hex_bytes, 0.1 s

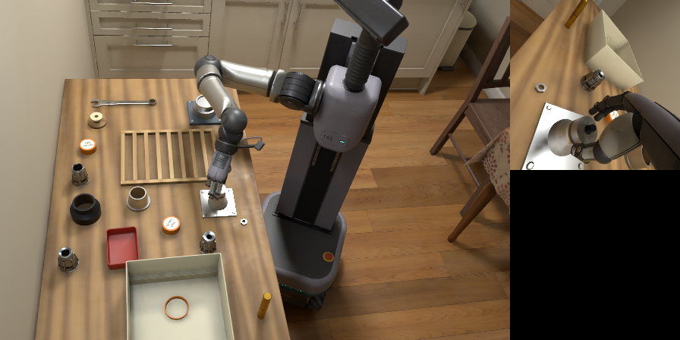R 46 1090 863, 0 100 0, -35 0 -94, 47, tips 13 10 104, 20 69 106, 5 69 105, -8 34 55. Base. Camera 1164, 10 75 65, 99 -13 0

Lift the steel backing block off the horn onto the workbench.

8008008008008008006AA800800800800800800800800800800800800800800800
